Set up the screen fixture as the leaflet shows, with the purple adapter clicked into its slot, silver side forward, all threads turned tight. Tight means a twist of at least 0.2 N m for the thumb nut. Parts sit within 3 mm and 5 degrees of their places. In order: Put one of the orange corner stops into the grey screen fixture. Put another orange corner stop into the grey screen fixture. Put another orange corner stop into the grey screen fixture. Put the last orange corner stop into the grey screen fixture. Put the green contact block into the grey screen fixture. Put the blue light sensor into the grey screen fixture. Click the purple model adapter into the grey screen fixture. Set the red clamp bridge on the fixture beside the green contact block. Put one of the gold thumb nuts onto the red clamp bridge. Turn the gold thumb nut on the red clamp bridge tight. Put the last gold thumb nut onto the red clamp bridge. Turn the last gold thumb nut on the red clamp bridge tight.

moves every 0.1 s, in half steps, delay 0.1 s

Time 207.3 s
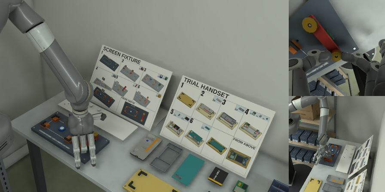C535 R456731477500600500513500401018t500477657i530601674m500518659r470600673e394586494

R498498500500596498500
R498498500500596498500i500497501
R498500500500596500500
R498498500500596500500
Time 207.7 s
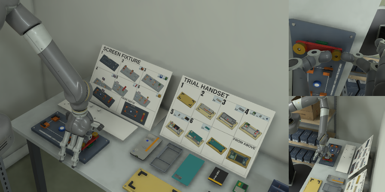C535 R456731477500600500442500418018t500477657i530595676m500518659r470595676e391589495

R498498502500596500500e479518506
R498498502500596500500
R500498502500590500500
R500498502500578500500
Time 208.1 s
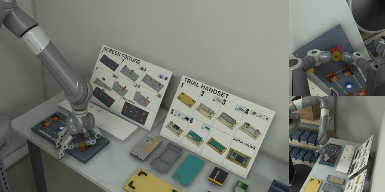C535 R455731477500600500405500470018t500477657i530595676m500518660r470595676e388592496

R500498500500546498500
hold
hold
hold
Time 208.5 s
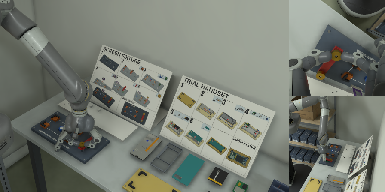C535 R455731477500600500400500507018t500477657i530595676m500518660r470595676e386594496

R500498500500494500500t500506498m500491496
R500498500500484500500t500499500m500499500
R500498500500462500500t500498500m500501500
R500500500500438500500t500497499m500502499
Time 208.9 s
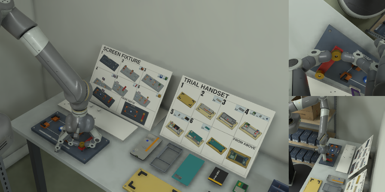C535 R455730477500600500400500497021t500476658i530595676m500519660r470595676e386593496

R500500500500418500500t500497499m500503499
R500500498500408500500t500497500i500502499m500504500r500502499
R500500498500406500500m500503500e513490496
R500500500500406500500t500500501i500511495r500511495
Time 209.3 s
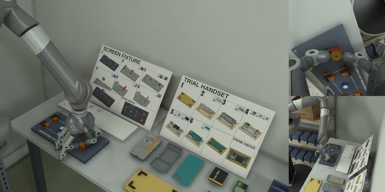C535 R456730477500600500421500438028t500472657i530595676m500523660r470595675e390590495

R500500500500404500500i500516491m500501500r500515492
R500500498500406500500t500501500i500516490r500520488
R502500498500406500500i500516489r500517488
R500498500500404500500i500512491r500512491
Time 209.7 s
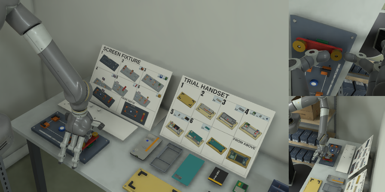C535 R456731477500600500482500402029t500473658i530612666m500524660r470614665e393587494

R502498500500404500500i500509493r500507494
R502500500500406500500i500505496r500504497
R502500502500406500500i500503497e515490495
R500500500500406500500r500501499
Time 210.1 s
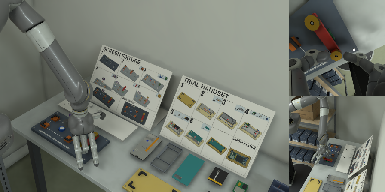C535 R456730477500600500553500415029t500473658i530623658m500525660r470624657e397583492

R500500500500406500500i500501499
R500500500500406500500
R502498500498404500500
R500500500498406500500
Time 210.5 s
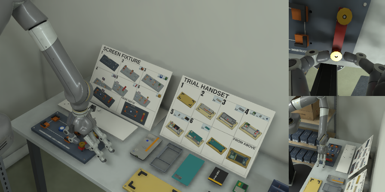C535 R456731477500600500596500473029t500473658i530625657m500525660r470624657e402580491

R500500502500412500500
R500500502500422502500e516490493
R500500498500454500500
R498500500500486500500
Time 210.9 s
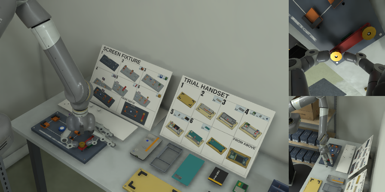C535 R456730477500600500594500534029t500473658i530625657m500525660r470624657e405577489

hold
hold
R500500500500502500500t500504500m500496500
R500500500500504500500t500505500m500495500
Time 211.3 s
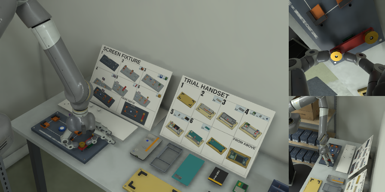C535 R456730477500600500593500536029t500473658i530625657m500524660r470624657e405577489

R500500500500510500500m500495500
R500500500500516500500t500499500m500499500
R500500498500532500500t500503498i500497503m500493497r500497503
R500500498500552500500t500508496i500494505m500487493r500493506
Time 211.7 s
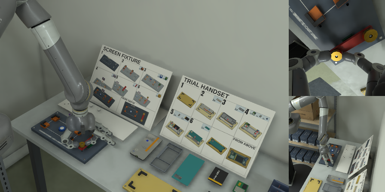C535 R456730477500600500596500526023t500475658i530625657m500521660r470624657e404578489

R500500498500574500500t500511494i500493506m500482490r500493506
R500500498500590500500i500492506r500492506
R500498498500596500500t500511495i500492506m500483491r500492506
R500498498500596500500i500492506r500492506e478516510
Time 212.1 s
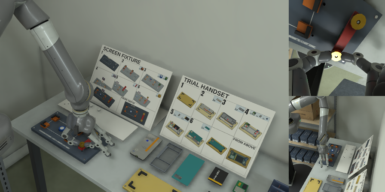C535 R456731477500600500595500468018t500477657i530616664m500519659r470616664e401581491

R498498498500596500500t500511495i500492505r500492505
R498498500500596498500i500492505r500492505
R498498500500596498500i500492505r500492505
R498498498500596500500i500492505r500492505
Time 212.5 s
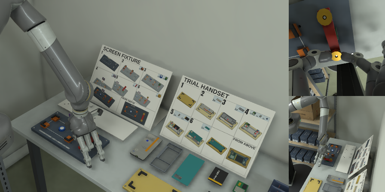C535 R456731477500600500548500412018t500477657i530606670m500519659r470606671e396584493

R498500500500596500500i500492504r500493503e480518507
R498498500500596500500
R498498500500596500500i500496502r500497501
R498500500500596500500i500497501r500497501
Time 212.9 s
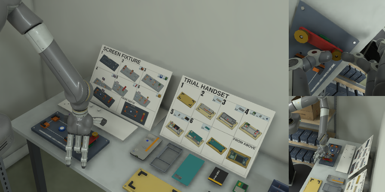C535 R456731477500600500476500403018t500477657i530597675m500519659r470597675e392588494

R498498500500596498500
R498498500500596498500
R498500500500596500500e480518507
R498498500500594500500
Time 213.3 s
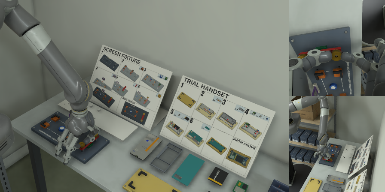C535 R456731477500600500422500437018t500477657i530595676m500519659r470595676e389590495

R498498500500590500500
R498498502500578500500
R500498502500546500500
R500498500500516500500
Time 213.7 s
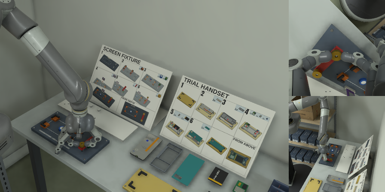C535 R456731477500600500400500500018t500477657i530595676m500518659r470595676e386593496

hold
hold
hold
hold
hold
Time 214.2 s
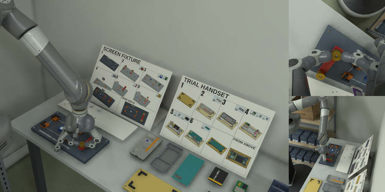C535 R456730477500600500400500507018t500477657i530595676m500519659r470595676e386594496

R498496500
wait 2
R498498500500494500500t500509496m500487494
R498498500500484500500t500503499m500495498
R498498500500460500500t500499500m500501500
R500498500500436500500t500498500m500502500
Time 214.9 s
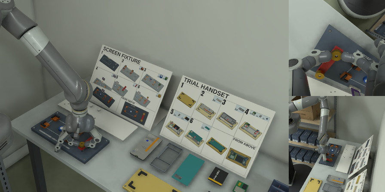C535 R456730477500600500400500497020t500476658i530595676m500519660r470595676e387593496

R500498500500420500500t500497499m500503499e507490497
R500500500500410500500t500497499m500503499
R500500498500406500500
R500500498500406500500t500498500
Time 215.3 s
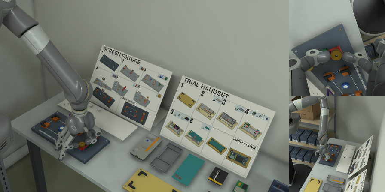C535 R455730477500600500421500438027t500473657i530595676m500523659r470595676e389590495

R500500498500404500500t500500501i500513493m500501500r500513493
R500500500500404500500i500520489m500501501r500520489
R502498500500406500500i500520488m500501501
R502498500500406500500i500516489r500514491e515488495
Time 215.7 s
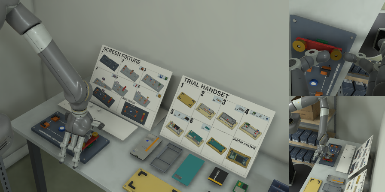C535 R456730477500600500483500401029t500472658i530610668m500524660r470610668e393586494

R502500498500404500500i500511492m500501500r500511491
R500500500500406500500i500507494r500508493
R502500500500406500500
R502500500500406500500i500502498r500503498
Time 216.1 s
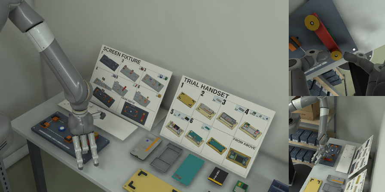C535 R456730477500600500553500415029t500473658i530622659m500525660r470622659e397583492

R500500500500406500500i500505496
R500498502500404500500
R500498500500406500500i500503497
R500500500498406500500e516490493
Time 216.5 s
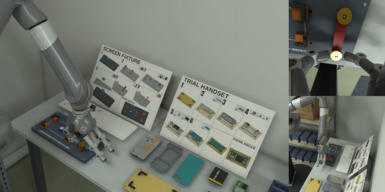C535 R456730477501600500596500473029t500473658i530625657m500525660r470625657e402579490

R500500500498412500500
R500500502500422502500
R500500500500454502500
R500500500500486500500
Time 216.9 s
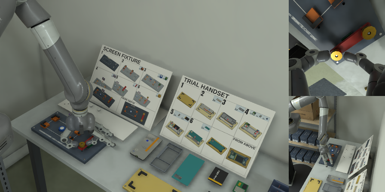C535 R456730477500600500594500534029t500473658i530625656m500525660r470625657e406577489

hold
hold
hold
R500500498500500500500
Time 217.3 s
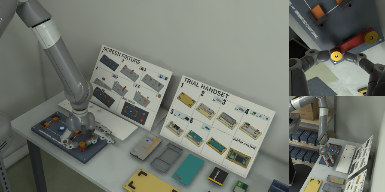C535 R456730477500600500593500536029t500473658i530625656m500525660r470625657e405577489

R500500500t500505500m500495500
R500500500500502500500
R500500500500508500500m500495500
R500500500500512500500t500499500m500499500
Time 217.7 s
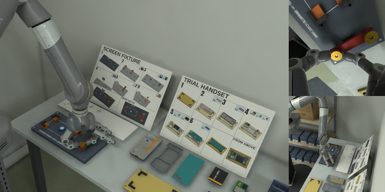C535 R456730477500600500594500535023t500476658i530625656m500522660r470625657e405577489

R502500500500524500500t500503498i500497503m500493497r500499501
R502500500500542500500t500508495i500493506m500486493r500495504
R500500500500562500500t500512493i500493506m500482490r500491507
R498500498500582500500t500511494i500492506m500484491e478516510
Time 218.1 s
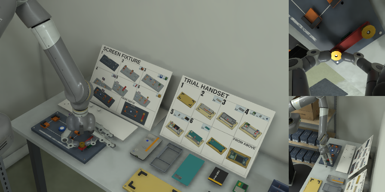C535 R456730477500600500599500510019t500476657i530621660m500519659r470621660e403578490

R498500498500594500500t500512495i500492506m500483492r500492506
R500498498500596500500i500492506r500492505
R500500498500596500500i500492505m500483491r500492505
R498500498500596500500i500492505r500492505
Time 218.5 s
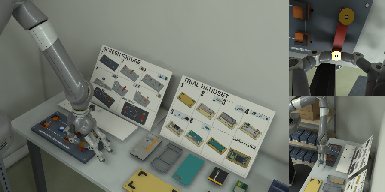C535 R456730477500600500582500443018t500477657i530611667m500518659r470610668e399582492

R500500498500596498500i500492505r500492505
R498500498500596498500i500492505r500492505e474520509
R498500498500596500500i500493504r500491504
R498500500500596500500
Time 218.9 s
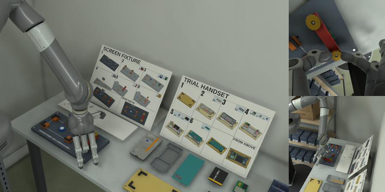C535 R456730477500600500522500402018t500477657i530602674m500518659r470601673e394586494

R498500500500596500500r500495502
R498500500500596500500
R498500500500596500500
R498500500500594500500
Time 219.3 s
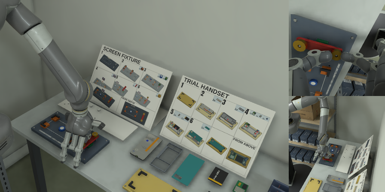C535 R456730477500600500450500413018t500477657i530599675m500518659r470595676e391589495

R498500500500596500500e479520506
R498500500500596500500
R498500500500592500500
R500502500500586500500
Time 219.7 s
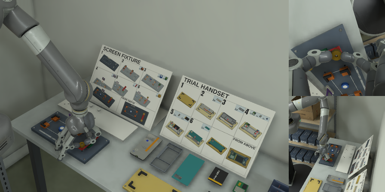C535 R456730477500600500405500469018t500477657i530599675m500518659r470595676e387592496

R500500500500564500500
R498500500500530500500
hold
hold
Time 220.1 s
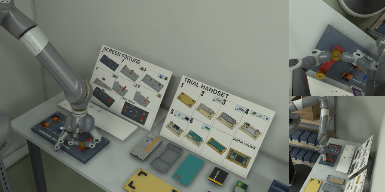C535 R456730477500600500400500508018t500477657i530599675m500518659r470595676e386593496

R500500500500492500500t500508496i500499500m500487493
R500500500500482500500t500503499m500495498
R500500498500460500500t500499500i500501500m500501500
R498500498500436500500t500498500i500501500m500502500
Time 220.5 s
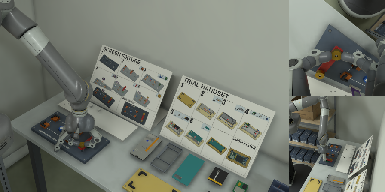C535 R456730477500600500400500497019t500477658i530598675m500519660r470595676e387593496

R498500498500418500500t500497500m500502500
R500502500500410500500t500496500m500503500
R500502500500406500500e511492498
R500500500500404500500
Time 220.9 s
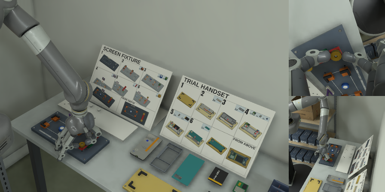C535 R456731477500600500421500439026t500473658i530599675m500522660r470595676e390590495

R500498500500406500500t500499500i500507496m500502500r500509496
R502498500500406500500t500501500i500514491r500519490
R502500498500404500500t500501500i500515490r500520488
R502500500500404500500i500515490r500516489
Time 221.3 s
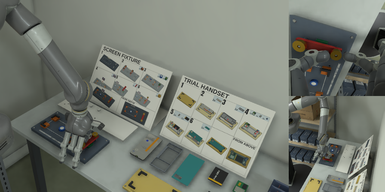C535 R456730477500600500474500404029t500472657i530605672m500524660r470604672e392587494

R502500500500406500500i500513490r500512491
R502500500500406500500r500508493e515488495
R500500500500406500500i500505495r500505496
R500498500500406500500r500502498
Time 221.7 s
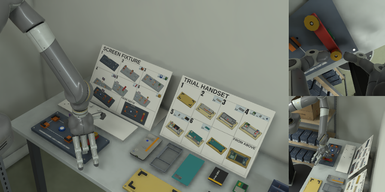C535 R456731477500600500553500415029t500473657i530622659m500525660r470622659e397583493

R502498500500410500500r500504496
R500500500500422500500r500503497
R500500500500454500500i500501500r500503497
hold
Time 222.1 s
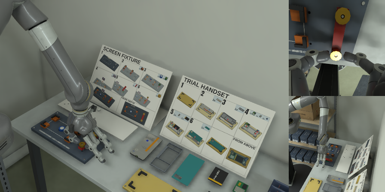C535 R456730477500600500593500463029t500473657i530624657m500525660r470622659e401580491

R500500500500498500500
hold
hold
hold
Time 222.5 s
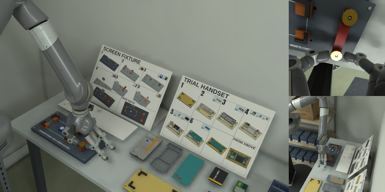C535 R456730477500600500594500465029t500473657i530625657m500525660r470622659e401580491

hold
hold
R500502500
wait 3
R500500498500502500500t500505500m500495500r500503498
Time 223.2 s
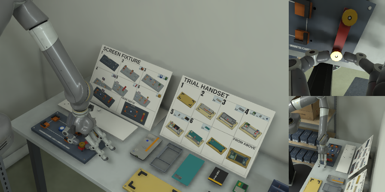C535 R456731477500600500594500465029t500473657i530625657m500525660r470622659e401581491

R500500498500506500500
R500500500500510500500m500495500
R502500500500514500500t500498500m500499500e491508504
R502500498500532500500t500503498i500498501m500494497r500498502
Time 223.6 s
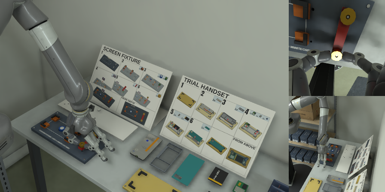C535 R456731477500600500591500458023t500475658i530625657m500521660r470624657e400581491

R500500500500552500500t500508496i500495504m500487493r500493506
R500500500500574500500t500512494i500492507m500483490
R500498500500590500500i500493506m500484492r500492506
R500498500500596500500t500512495i500494504m500483492r500492506
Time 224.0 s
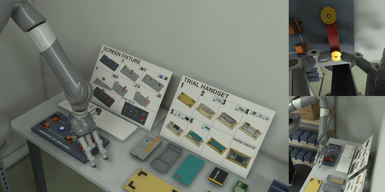C535 R456731477500600500557500418018t500476657i530615665m500518659r470617663e397584493

R500498500500596500500i500495504r500492506
R500498500500596500500i500495503r500492505
R500500500500596500500i500494504r500492505
R500500500500598500500r500492505e478518508
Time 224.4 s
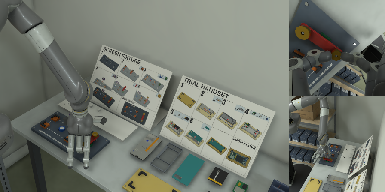C535 R456731477500600500486500401018t500477657i530608670m500518659r470607670e393587494

R500500500500598500500i500496503r500492505
R500500500500596500500
R500498498500596500500i500500499
R500498500500596500500i500503498
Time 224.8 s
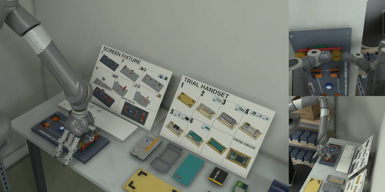C535 R455731477500600500422500437018t500477658i530604673m500518659r470600675e390590495

R500500500500596500500
R500500498500590500500
R500500498500578500500e481516505
R500500498500548500500
